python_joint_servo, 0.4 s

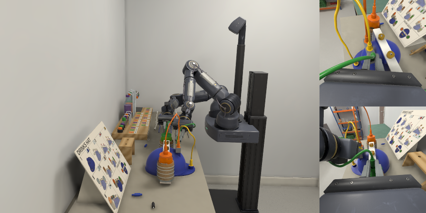R joints -7 102 73 69 -69 20 -32, 453 376 175, 1 95 -31, 100 -1 1, 12. L joints -35 63 -82 127 -6 -11 65, 384 487 155, 25 74 -62, 94 -34 -2, 12. Torso joints 528. Base. Camera 427 1903 648, 4 -98 -22, -100 -5 2
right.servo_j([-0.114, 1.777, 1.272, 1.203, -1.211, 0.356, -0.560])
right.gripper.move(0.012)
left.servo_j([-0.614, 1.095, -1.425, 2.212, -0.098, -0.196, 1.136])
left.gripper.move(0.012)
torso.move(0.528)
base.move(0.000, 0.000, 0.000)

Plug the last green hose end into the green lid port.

right.servo_j([-0.096, 1.846, 1.306, 1.175, -1.240, 0.387, -0.615])
right.gripper.move(0.000)
left.servo_j([-0.568, 1.144, -1.382, 2.198, -0.074, -0.224, 1.154])
left.gripper.move(0.000)
torso.move(0.527)
